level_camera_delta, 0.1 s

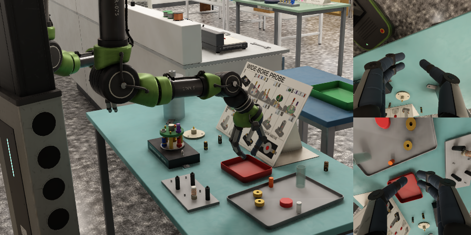R 187 625 1368, -1 100 1, -97 0 -23, 19, tips 0 -18 145, 12 17 147, -12 17 147. L -284 625 1864, 0 100 0, 3 0 100, 30, tips 0 24 145, 12 -23 146, -12 -22 146. Base. Camera 1511, -2 34 94, 100 5 0

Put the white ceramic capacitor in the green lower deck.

R543508446499519499501t500500500i500500500m500500500 L500500500500500500501t500499500i500500500m500500500 B500500500
